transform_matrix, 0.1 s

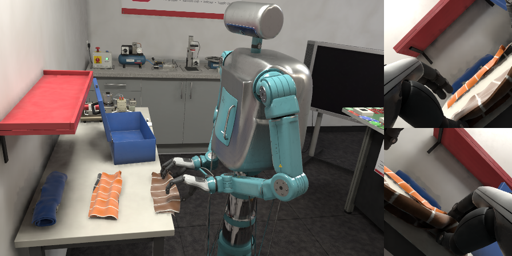R 338 -76 16, 72 4 -70, 69 4 72, 1, tips 16 40 123, 21 56 125, 4 57 125. L 324 94 35, 72 -4 -70, -69 4 -72, 51, tips 15 -14 124, 21 -80 126, 4 -79 125. Base. Camera 512 1192 768, -20 -91 -37, -98 19 6
right matrix: -0.056 0.694 0.718 0.338 0.998 0.044 0.035 -0.076 -0.008 0.719 -0.695 0.016; gripper: 0.001; thumb: 0.016 0.040 0.123; index: 0.021 0.056 0.125; middle: 0.004 0.057 0.125
left matrix: -0.060 -0.694 0.717 0.324 -0.998 0.041 -0.043 0.094 0.000 -0.719 -0.695 0.035; gripper: 0.051; thumb: 0.015 -0.014 0.124; index: 0.021 -0.080 0.126; middle: 0.004 -0.079 0.125
base: 0.000 0.000 0.000

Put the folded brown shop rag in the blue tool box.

right gripper: 0.000; thumb: 0.017 0.053 0.118; index: 0.020 0.046 0.120; middle: 0.004 0.052 0.123
left matrix: -0.060 -0.693 0.718 0.321 -0.998 0.042 -0.043 0.094 0.000 -0.719 -0.695 0.024; thumb: 0.015 -0.014 0.125
